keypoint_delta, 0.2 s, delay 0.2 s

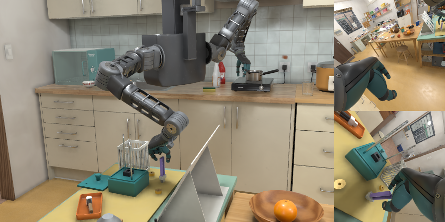R -39 531 1363, 18 90 40, -91 0 42, 24, tips 15 19 124, 15 74 126, 6 44 74, -10 40 66. L 470 313 2247, -15 98 -9, -47 0 88, 23, tips 15 -20 124, 15 -73 125, 7 -43 74, -10 -40 66. Base. Camera 644, -1 23 97, 100 3 0

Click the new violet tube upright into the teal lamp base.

R524489523463520474446520434t500500500i500500500m499500500r500500500 L500500500498500504502500496t500500500i500500499m500500500r499500500 B500500500
